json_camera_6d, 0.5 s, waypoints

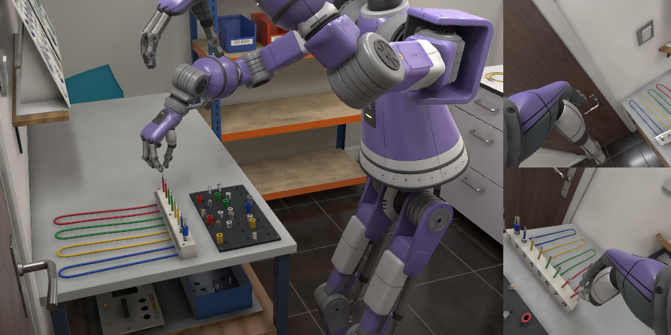R -224 -7 1502, 1 89 45, -80 28 -54, 3, tips 14 37 124, 24 56 125, 6 55 125, -10 43 56. L -111 -187 989, 0 89 45, 94 -16 31, 96, tips 15 12 123, 21 -106 124, 4 -106 125, -13 -107 122. Base. Camera 773, -1 -89 -45
{"right": {"position": [-0.224, -0.007, 1.502], "rotation": [0.604, 0.354, -0.714, -0.797, 0.277, -0.537], "gripper": 0.003, "thumb": [0.014, 0.037, 0.124], "index": [0.024, 0.056, 0.125], "middle": [0.006, 0.055, 0.125], "ring": [-0.010, 0.043, 0.056]}, "left": {"position": [-0.111, -0.187, 0.989], "rotation": [-0.346, -0.422, 0.838, 0.938, -0.160, 0.307], "gripper": 0.096, "thumb": [0.015, 0.012, 0.123], "index": [0.021, -0.106, 0.124], "middle": [0.004, -0.106, 0.125], "ring": [-0.013, -0.107, 0.122]}, "base": [0.000, 0.000, 0.000]}

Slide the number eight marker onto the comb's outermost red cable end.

{"right": {"position": [-0.224, 0.000, 1.504], "rotation": [0.605, 0.355, -0.713, -0.796, 0.278, -0.538], "gripper": 0.000, "thumb": [0.015, 0.047, 0.121], "index": [0.023, 0.051, 0.123], "middle": [0.006, 0.051, 0.123], "ring": [-0.010, 0.043, 0.057]}, "left": {"position": [-0.111, -0.187, 0.990], "rotation": [-0.346, -0.422, 0.838, 0.938, -0.160, 0.307], "gripper": 0.096, "thumb": [0.015, 0.012, 0.123], "index": [0.021, -0.106, 0.124], "middle": [0.004, -0.106, 0.125], "ring": [-0.013, -0.107, 0.122]}, "base": [0.000, 0.000, 0.000]}
